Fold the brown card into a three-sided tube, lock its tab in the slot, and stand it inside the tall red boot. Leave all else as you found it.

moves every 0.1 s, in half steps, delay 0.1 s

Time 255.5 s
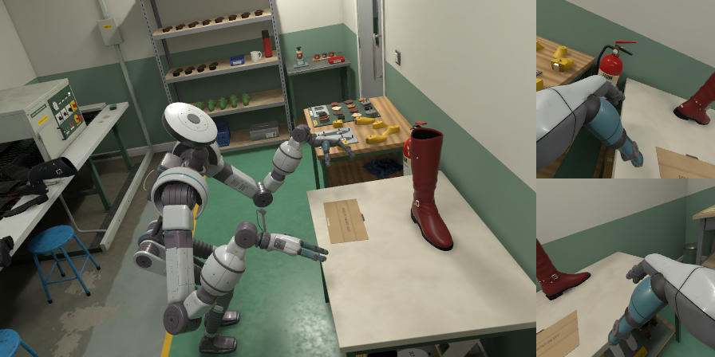C530 R501759557563564543563489424119t521486652i530630654m506630655e368808534 L555759721530562427407500463119t521513652i530370654m506370654e442816756

hold
B499498500
B498493500
B495487500
B493480500
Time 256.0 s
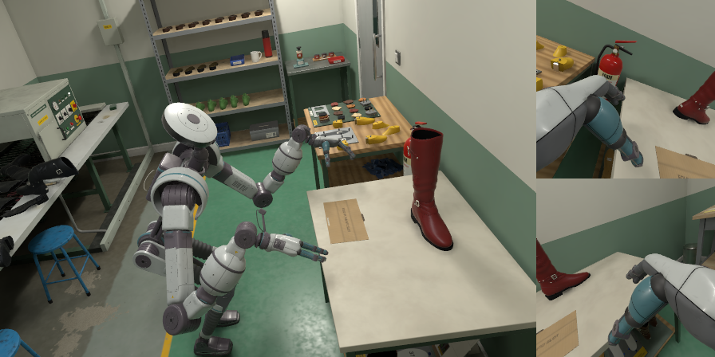C530 R501759556563564543563489424119t521486652i530630654m506630655e368808533 L555759720529562427407500463119t521513652i530370654m506370654e442816755

B490474500
B489469500
B488466500
B487464500
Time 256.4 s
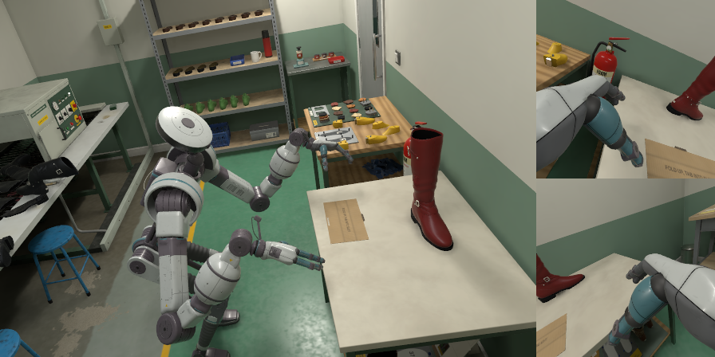C530 R496759545563564543563489423119t521486652i530630654m506630655e364808524 L550759708529562427407500463119t521513652i530370654m506370654e438816746

B487464500
B487465500
B488467500
B489471500
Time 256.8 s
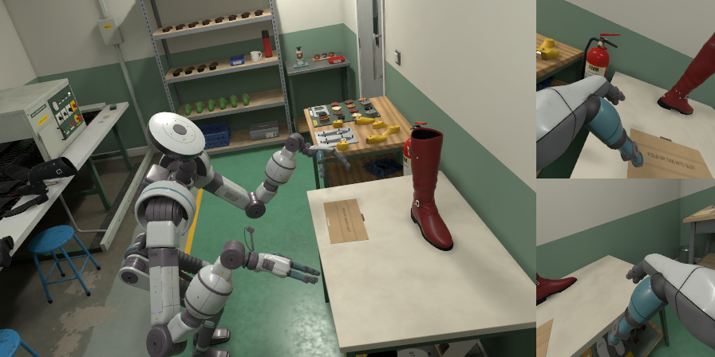C530 R490759530563564543563489424119t521486652i530630654m506630655e358808509 L544759693530562427407500463119t521513652i530370654m506370654e432816731

B491476500
B493482500
B496488500
hold
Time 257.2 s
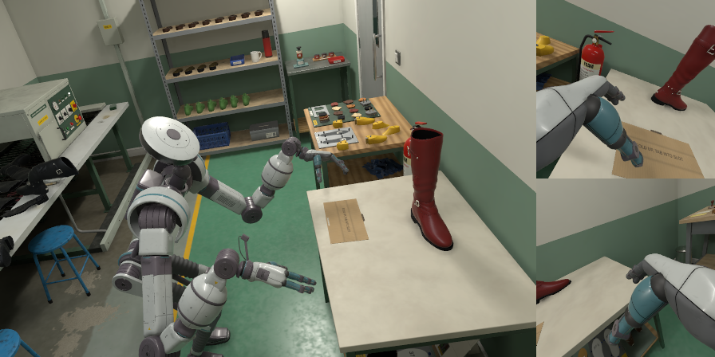C530 R486759520563564543563489424119t521486652i530630654m506630655e353808499 L540759684530562427407500463119t521513652i530370654m506370654e428816720

hold
hold
hold
hold
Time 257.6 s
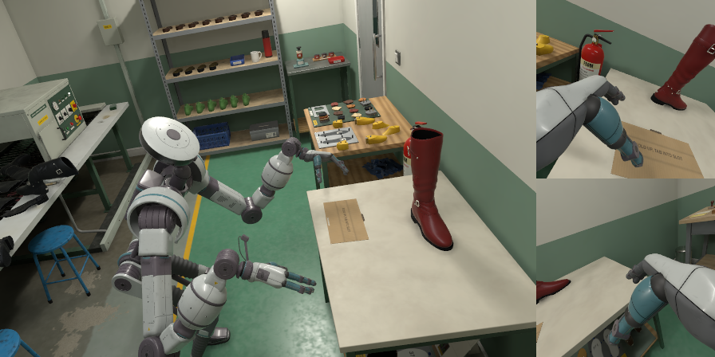C530 R486759520563564543563489424119t521486652i530630654m506630655e353808497 L540759684530562427407500463119t521513652i530370654m506370654e427816719

hold
hold
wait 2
Lt500504499i500494498m500498499
Lt500514494i500487493m500489494
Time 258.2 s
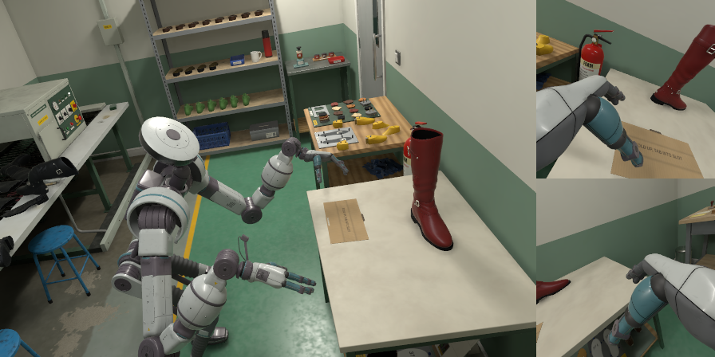C530 R486759520563564543563489424119t521486652i530630654m506630655e353808497 L540759684530562427407500463119t521514652i530370654m506370654e427816719

Lt500523487i500475483m500484489
Lt501526481i500475480m500475482
Lt504519484m500482486
Lt501510490m500490491
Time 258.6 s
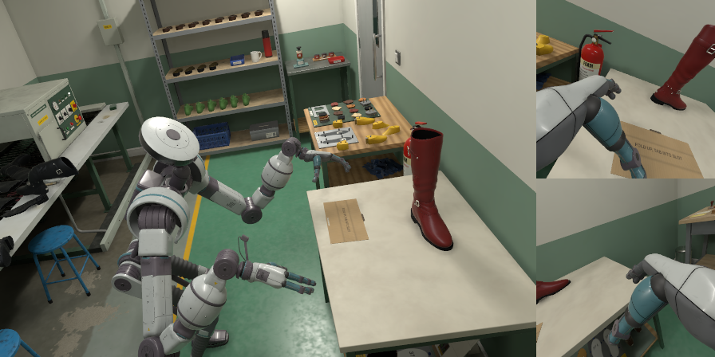C530 R486759520563564543563489424119t521486652i530630654m506630655e353808497 L540759684530562427407500463119t522539637i530346637m506349640e427816719

Lt498503496i500496496m500494494
Lt497501498
hold
L500502494503506497500i500500499
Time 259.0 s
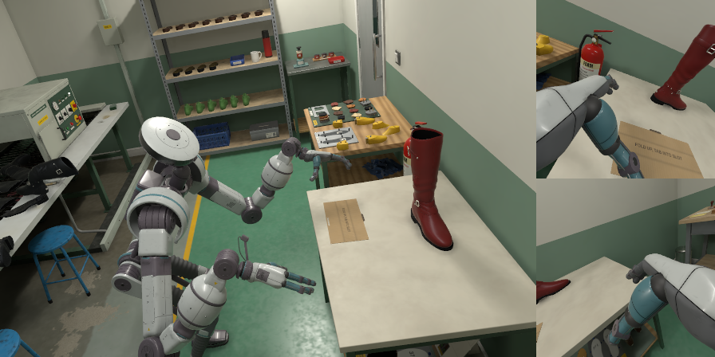C530 R486759520563564543563489424119t521486652i530630654m506630655e353808497 L540759684530562427407500463119t521544630i530340631m506340632e427816719

L503504486509512494500
L504510476516522487500
L506512469521530482500
L507516465524536479500
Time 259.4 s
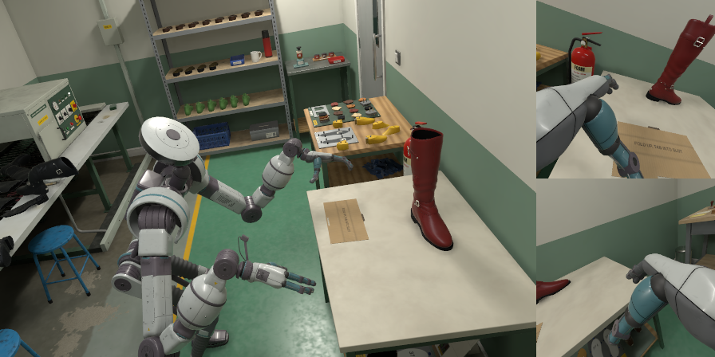C530 R486759520563564543563489423119t521486652i530630654m506630655e353808497 L540760680525566429404509474119t521545630i530340630m506340632e427816721

L509514460524540479500
L507516459524540479500
L507516459524540476500
L506516458524540476500
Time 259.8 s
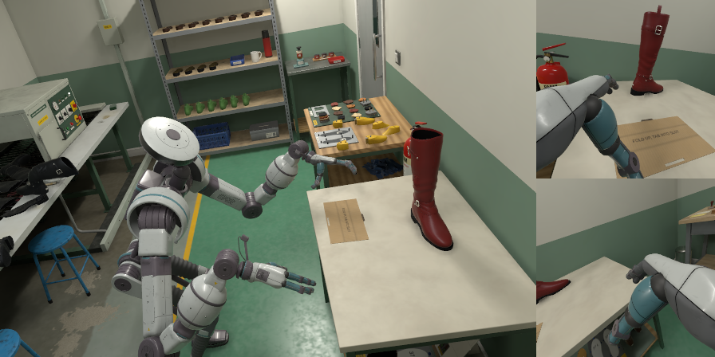C530 R486759520563564543563489423119t521486652i530630654m506630655e353808497 L542764672517575436403526504119t521545630i530340630m506340632e429813726

L506514458526540478500
L506516458526540478500
L505518459524540479500
L505516459524538479500
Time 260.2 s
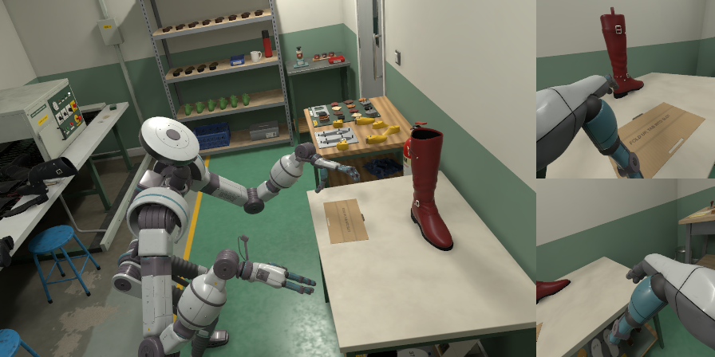C530 R486759520563564543563489423119t521486652i530630654m506630655e353808497 L543768664513584447415537537119t521545630i530340630m506340632e432808730

L506516458526538478500e530478493
L506516458526540478500
L505516456524540479500
L503514458524540479500
